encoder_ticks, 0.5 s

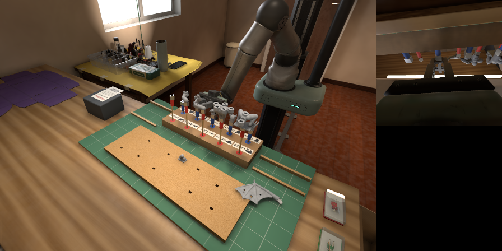R joints 5 53 -23 129 -9 -109 19, 580 -177 103, 96 -7 28, 7 100 1, 20. Torso joints 448. Base. Camera 1122 138 491, -66 -44 -61, -56 83 0
2103,2646,1788,3511,1946,806,2265,20,448,0,0,2048

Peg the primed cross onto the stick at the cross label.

2104,2648,1788,3512,1946,803,2265,30,448,0,0,2048
